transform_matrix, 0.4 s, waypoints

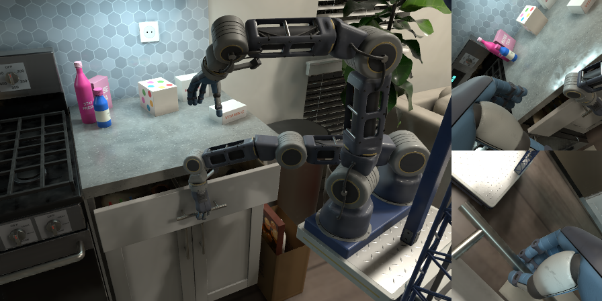R 621 374 65, 41 -8 -91, -89 17 -42, 4, tips 13 32 104, 19 47 105, 3 49 105, -10 50 103. L 467 437 556, 0 0 -100, -100 0 0, 81, tips 13 10 103, 18 -89 104, 3 -89 105, -11 -90 102. Camera -216 878 900, 70 -51 -50, -59 -81 1
right matrix: -0.193 -0.890 0.414 0.621 -0.981 0.175 -0.082 0.374 0.000 -0.422 -0.907 0.065; gripper: 0.004; thumb: 0.013 0.032 0.104; index: 0.019 0.047 0.105; middle: 0.003 0.049 0.105; ring: -0.010 0.050 0.103
left matrix: 0.000 -1.000 -0.002 0.467 -1.000 0.000 -0.001 0.437 0.001 0.002 -1.000 0.556; gripper: 0.081; thumb: 0.013 0.010 0.103; index: 0.018 -0.089 0.104; middle: 0.003 -0.089 0.105; ring: -0.011 -0.090 0.102

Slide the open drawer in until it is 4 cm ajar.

right matrix: -0.197 -0.802 0.564 0.668 -0.980 0.163 -0.112 0.362 -0.002 -0.575 -0.818 0.067; gripper: 0.000; thumb: 0.014 0.045 0.098; index: 0.017 0.036 0.101; middle: 0.004 0.044 0.103; ring: -0.011 0.047 0.101
left matrix: 0.000 -1.000 -0.001 0.467 -1.000 0.000 0.000 0.437 0.000 0.001 -1.000 0.556
